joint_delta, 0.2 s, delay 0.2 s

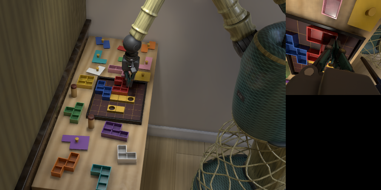R joints 148 19 -3 121 -31 -28 128, 617 -345 50, 0 0 -100, -92 39 -1, 3. Torso joints 542. Camera 1086 1117 1291, -27 -71 -65, -95 29 7

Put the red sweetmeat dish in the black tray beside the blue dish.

R492501501499495506504497
